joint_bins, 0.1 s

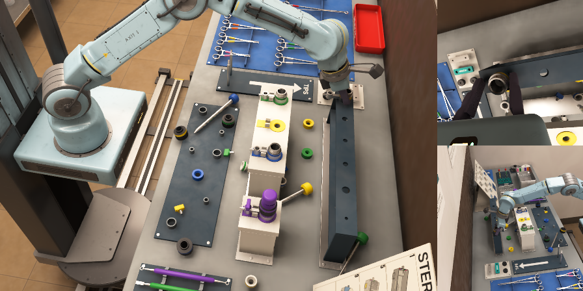R joints -26 50 -34 64 16 54 157, 772 118 151, 44 1 -90, 2 -100 0, 45. Torso joints 529. Base. Camera 605 -710 917, -12 62 -77, 98 20 0

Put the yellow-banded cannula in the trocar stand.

128 128 127 128 128 128 129 160 128 128 128 128
